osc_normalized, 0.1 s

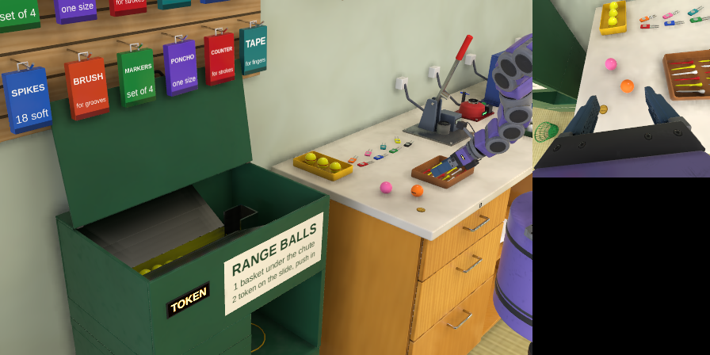R 631 -34 1033, 60 43 -68, 57 -82 -1, 80. Base. Camera -943 1100 1850, 86 -29 -42, -31 -95 1

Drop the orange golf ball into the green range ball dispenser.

[0.020, -0.017, -0.065, -0.002, 0.001, 0.020, -0.70, 0.000, 0.000, 0.000]
